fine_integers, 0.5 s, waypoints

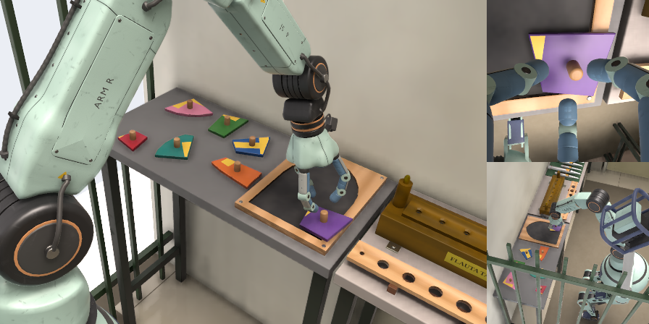R 433 -179 68, 7 -27 -96, -44 -87 22, 38, tips 0 -27 147, 23 14 147, -23 13 147. Base. Camera -252 -459 678, 67 45 -60, 59 -80 6
43301,-17876,6805,28114,-6335,1865,3769,0,-2703,14663,2340,1353,14694,-2296,1318,14666,0,0,0

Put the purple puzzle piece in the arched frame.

42870,-19386,7646,28434,-5036,5192,3828,0,-2719,14661,2308,1341,14666,-2301,1311,14677,1,1,-1
